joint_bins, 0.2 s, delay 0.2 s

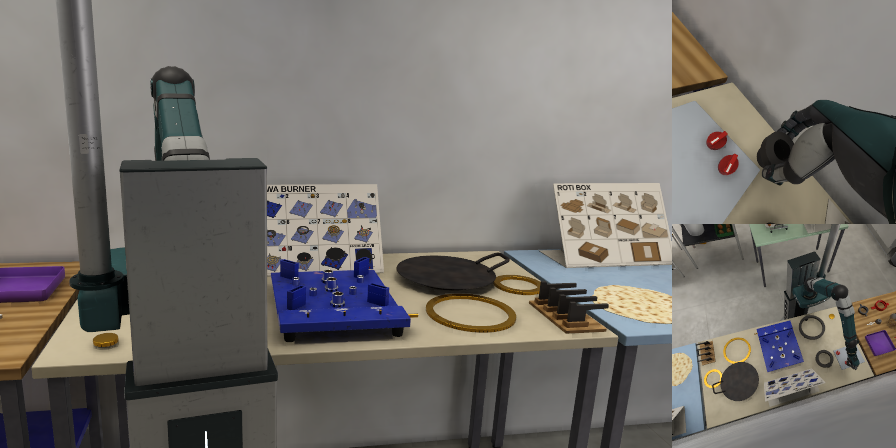R joints -4 44 93 6 0, 704 56 964, 0 0 -100, 100 6 0, 48, tips 15 13 125, 24 75 125, 7 76 125. Torso joints 708. Base. Camera -1115 62 1464, 92 -29 -26, -29 -96 3

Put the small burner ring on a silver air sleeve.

141 115 152 116 127 88 128 128 128 128 128 128 128 128 128 128 128 128 128
